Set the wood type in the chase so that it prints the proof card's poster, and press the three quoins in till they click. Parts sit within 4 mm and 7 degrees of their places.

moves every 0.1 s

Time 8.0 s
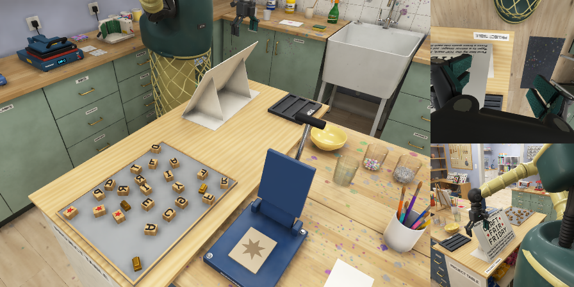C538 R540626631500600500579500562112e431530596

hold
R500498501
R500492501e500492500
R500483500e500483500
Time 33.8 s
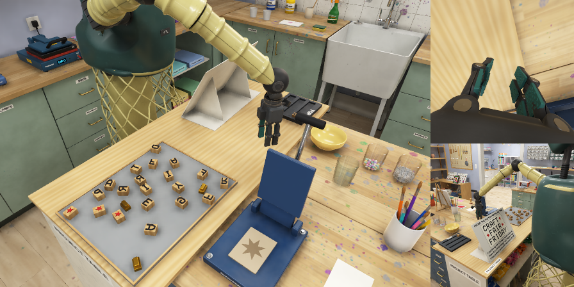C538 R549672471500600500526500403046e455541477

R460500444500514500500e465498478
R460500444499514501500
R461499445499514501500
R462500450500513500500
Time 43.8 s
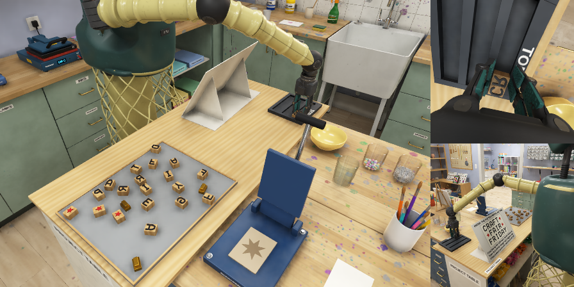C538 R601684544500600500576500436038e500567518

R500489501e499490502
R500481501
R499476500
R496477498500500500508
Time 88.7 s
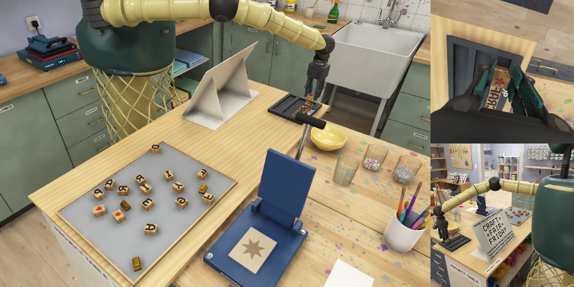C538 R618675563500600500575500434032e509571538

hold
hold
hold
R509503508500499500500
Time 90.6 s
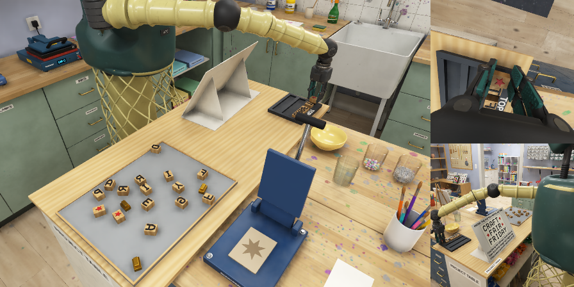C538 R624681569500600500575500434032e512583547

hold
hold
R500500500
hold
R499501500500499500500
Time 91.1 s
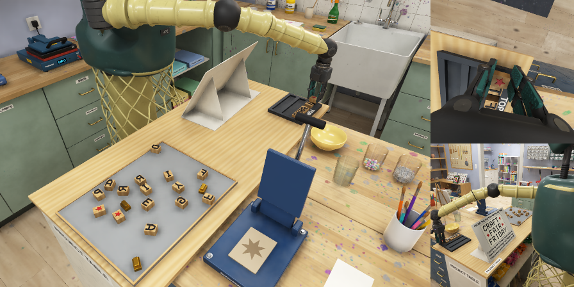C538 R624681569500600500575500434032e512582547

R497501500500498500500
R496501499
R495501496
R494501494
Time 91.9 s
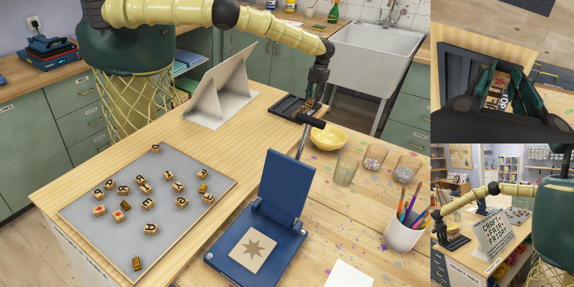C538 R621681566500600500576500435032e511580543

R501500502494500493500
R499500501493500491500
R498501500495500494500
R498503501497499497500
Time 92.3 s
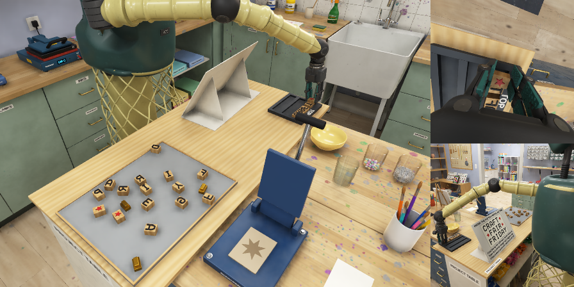C538 R621682567509599493576488436032e511573543

R498503503
R498502502502500503500
R500502500505501506500
R501504499506500507500
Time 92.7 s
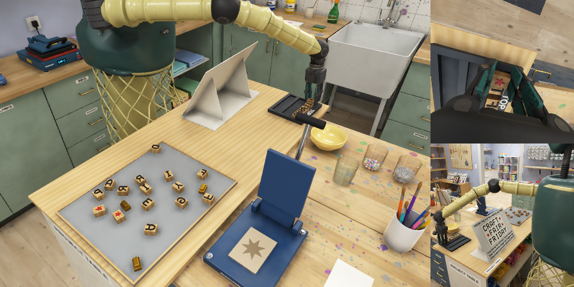C538 R620683567506600494576492436032e511576542

R501504498505500506500
R499503496504500504500
R496501495
R494500493e499494494
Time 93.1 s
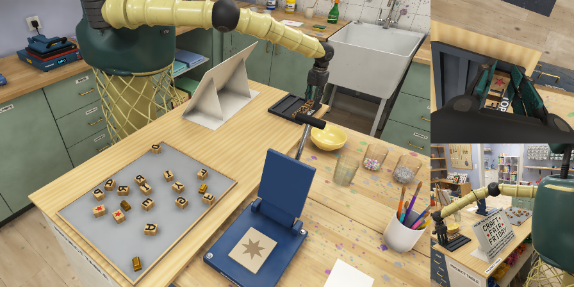C538 R620685566500600500577500436032e511581542

R493499492
R495499494
R497499497
R498501498
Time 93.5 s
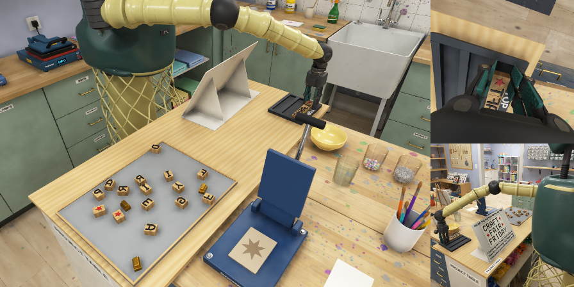C538 R618684563500600500577500436032e510578539

R499502499
R500502500
R500502500
hold
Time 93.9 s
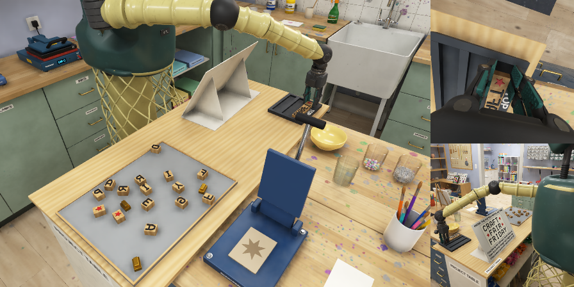C538 R618685563500600500577500436032e510579539

hold
R500500500500500500515
R500500500500500500505
R500499500
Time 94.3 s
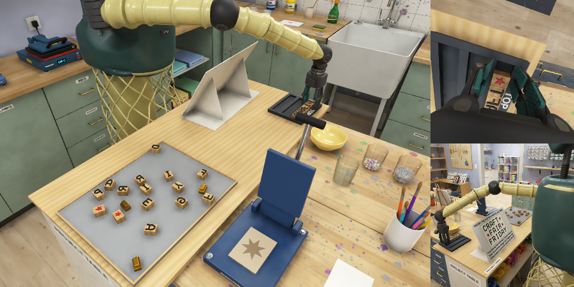C538 R618685563500600500577500436039e510579539

R500496500
R500489500
R499481500
R498477499
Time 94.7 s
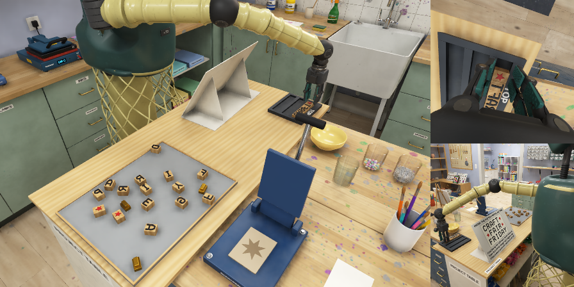C538 R617679563500600500577500436037e509575538

R496477497500500500508
R491481491
R482488484500501501500
R470494473e483472469
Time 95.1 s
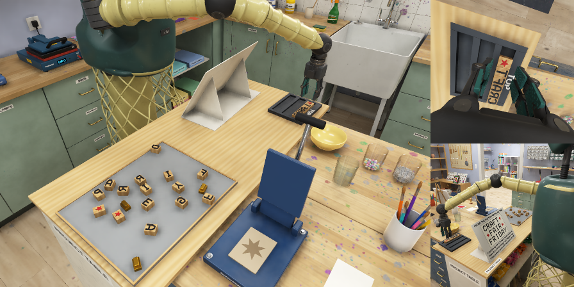C538 R612672558500600500576500435045e506567532

R459498463500501500500e477467460
R451499456500502500500e470467453
R446499452e466470451
R444500450501502501500e464473453
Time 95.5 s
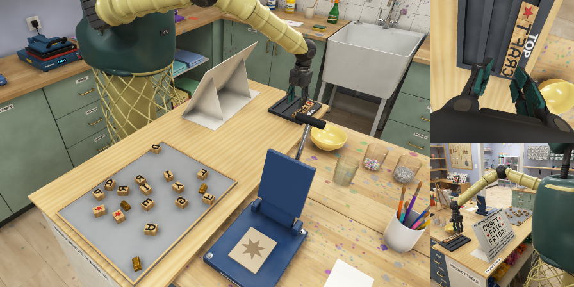C538 R590672539501600500575499434045e493552512

R444500450
R444500450500502501500
R444500450500502501500e459480461
R444500450500502501500e458482464
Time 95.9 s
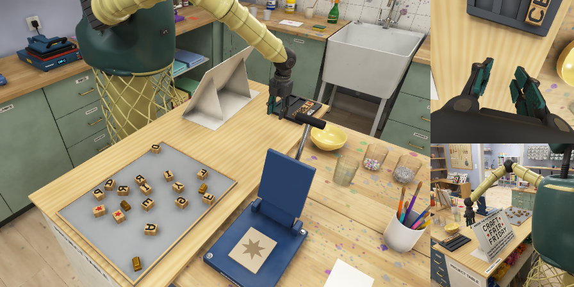C538 R568672520501600500573499432046e475541494

R445500450500502501500e455484465
R445500450500502501500e454488466
R444500450e452490467
R444500450500502501500e450492469
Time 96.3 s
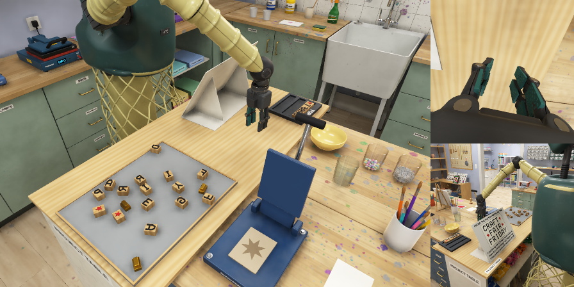C538 R544672498501600500571499430045e454535479

R444500450e449494472
R445500451500502501500e448495474
R444500451500502501500e447497476
R444500450500502501500
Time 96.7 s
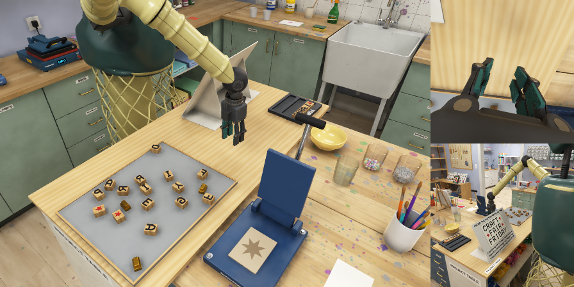C538 R516672474501600500569499427046e430532467

R445500450
R445500450499502501500
R445500450499502501500e444504486
R445500451500502501500e444505489
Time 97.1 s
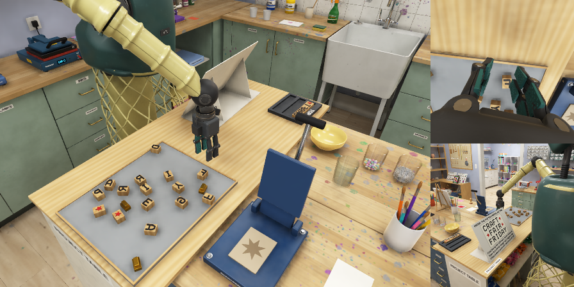C538 R494672455501600500567499426045e404534459

R445500451500502501500
R445500450
R445500450499502501500
R445500451
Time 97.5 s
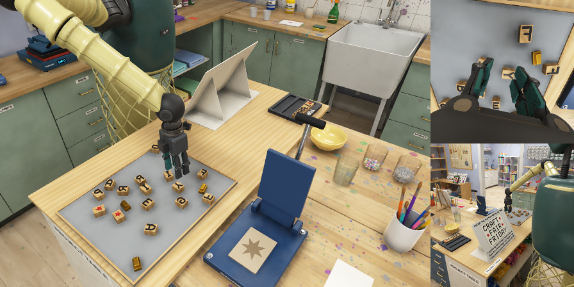C538 R469672433501600500565500424045e377539456

R447500453499502501500e453513500
R451499456e459512502
R455499459499501501500e464513502
R459501463500501501500e469514502
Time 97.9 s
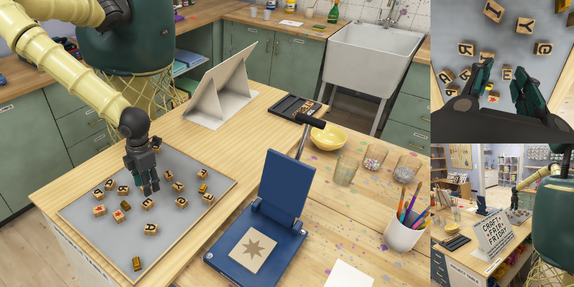C538 R445672412501600500563500423045e357546456

R463502466
R468505470499501501500
R472508475
R476509480499501501500
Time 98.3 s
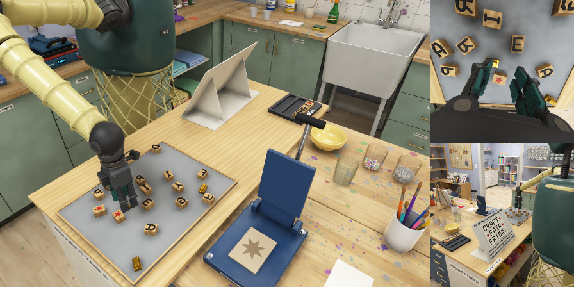C538 R433675401501600501563500422045e347553457

R481507483
R486504489
R492503494
R497501498
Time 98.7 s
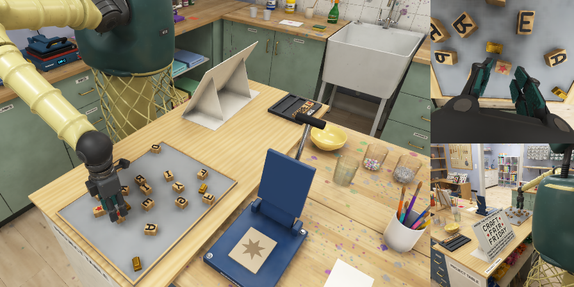C538 R426678395500600500562500422046e344556457

R500500501
hold
hold
hold
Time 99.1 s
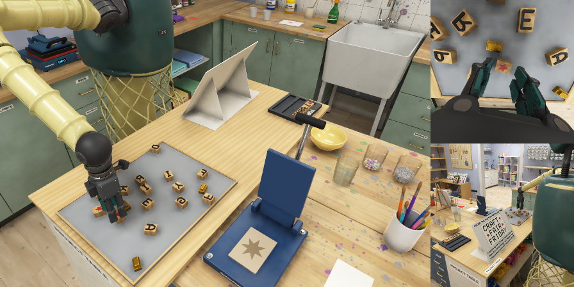C538 R425678395500600500562500422046e344555458

hold
hold
R502499503
R503498504
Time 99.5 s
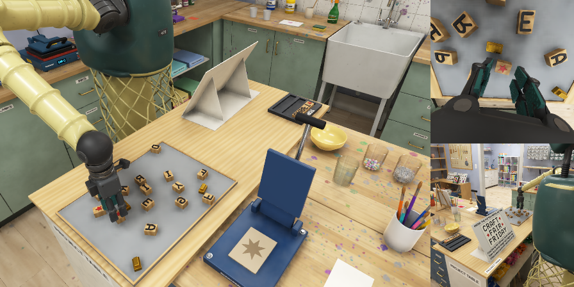C538 R425678395500600500562500422046e344554458

hold
hold
hold
hold
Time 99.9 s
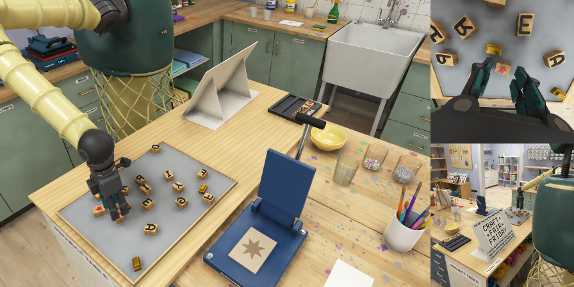C538 R426677396500600500562500422045e344554458

R499507499500499500500
R498512498500497500500
R498515498
R499515499
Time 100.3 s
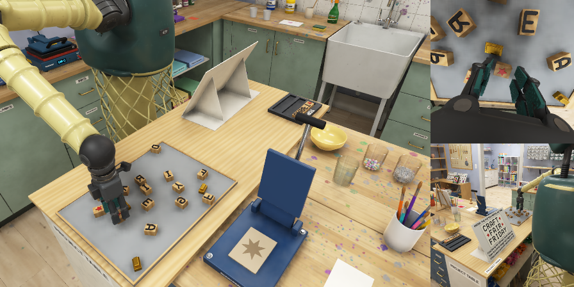C538 R426682396500600500564500423045e346556457

R499512500
R499507500500500500478
R499503500
hold
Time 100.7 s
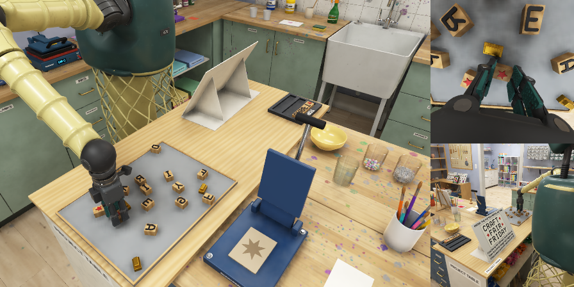C538 R426685396500600500564500423033e347558456

hold
R500498500
R500489500
R500479501
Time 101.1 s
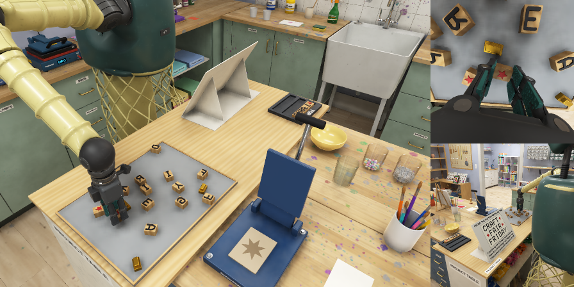C538 R426682395500600500564500423033e346558456

R501474502e491492505
R503474505500500500500e493490505
R509478508e499490503
R514483513e504491501
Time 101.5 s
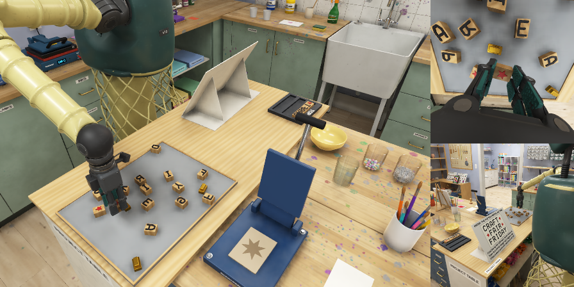C538 R427673396500600500564500423033e343554458

R519490519e507492500
R524495524500499500500e512493498
R529498528e517493497
R534498532500499500500e521493496
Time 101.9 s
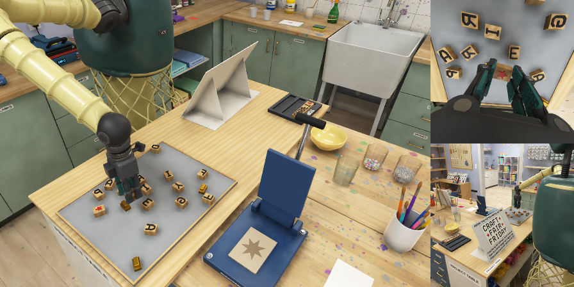C538 R438671407500600500565500424033e349548458

R539498537500498500500e525492496
R543499541e530491496
R547500546500499500500e536489497
R552499550500498499500e541491497
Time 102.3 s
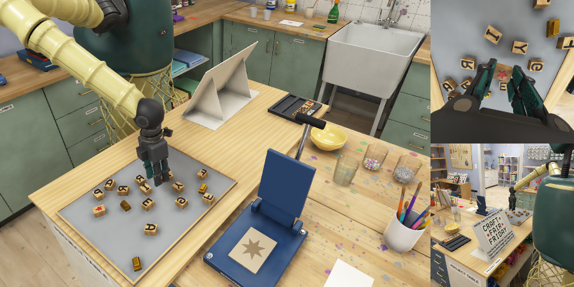C538 R458670425499600499567500426033e366540457

R557500553501498499500e547490499
R558500555501498499500e552491501
R558501554
R557501553501498499500
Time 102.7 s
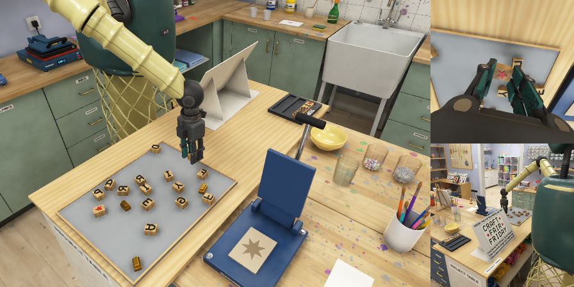C538 R485670451499600499569500428033e391534458

R556502551501498499500
R558501552501498499500e562494514
R561499556500498499500e565494519
R562498558500498499500e564497522
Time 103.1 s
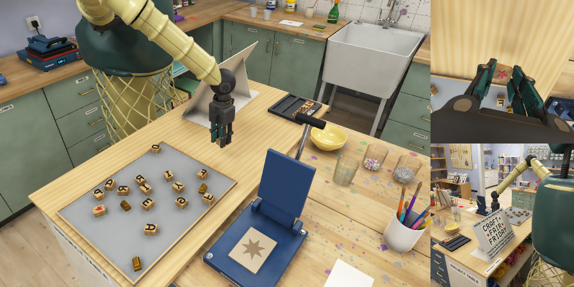C538 R507671471499600500571500429033e420531464

R561498557500498499500e561500524
R560499555e559503526
R560500554501498499500e558506529
R560499556
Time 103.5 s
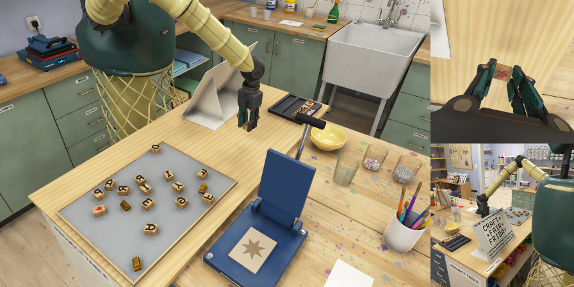C538 R537671499499600500573501432033e447532476

R561498557500498499500
R561499556499498499500
R560501556500498499500e552514540
R558503555e549516541
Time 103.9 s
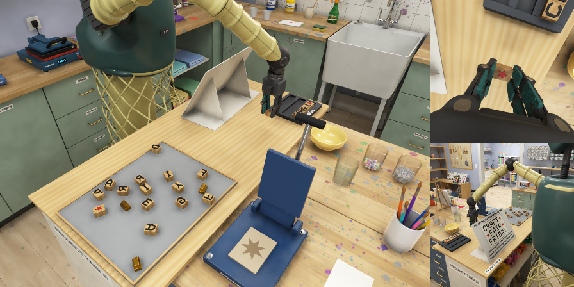C538 R564671524499600500575501434033e471538492

R552506550500499499500e542519537
R543509542e535521533
R532510531500499498500e526518526
R523508522
